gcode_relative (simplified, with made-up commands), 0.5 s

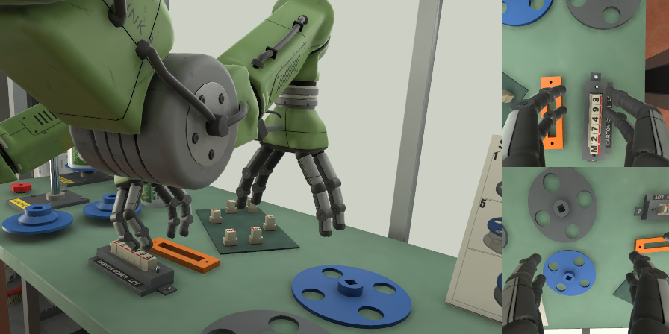R 366 -127 154, 0 0 -100, 0 100 0, 126, tips 18 -74 147, 18 74 147, -18 74 147, -18 -74 147. L 293 76 74, 2 -36 -93, -100 -2 -2, 58, tips 18 37 147, 18 -37 147, -18 -37 147, -18 37 146. Base. Camera -105 -446 335, 75 63 -21, 65 -76 5

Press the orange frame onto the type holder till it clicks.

T1 G91 G1 X1.0 Y-0.1 Z-0.4
T2 G91 G1 X65.1 Y32.1 Z-33.7 A18.8 B1.4 C3.9 S57.7
